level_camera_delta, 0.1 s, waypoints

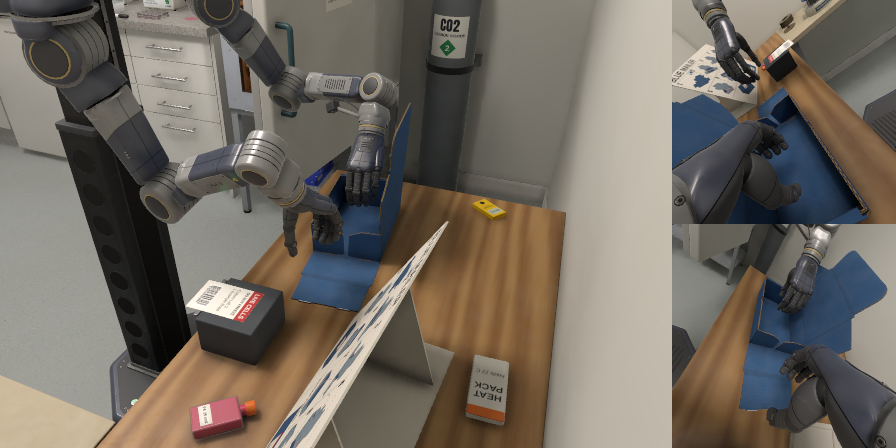R -59 581 810, -3 100 -6, 65 7 76, 52, tips 15 13 125, 21 80 126, 4 80 126, -12 81 122, -27 83 109. L 46 629 1069, 0 100 1, 28 0 96, 52, tips 15 -13 124, 21 -81 125, 4 -81 125, -13 -81 121, -28 -84 110. Base. Camera 1507, 0 56 83, 100 1 0

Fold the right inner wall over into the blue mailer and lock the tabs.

R484536408484465509499t500500500i500500500m500499500r500500500l500501500 L499573498500500500501t500499500i500500499m500499500r500500500l500500500 B500500500
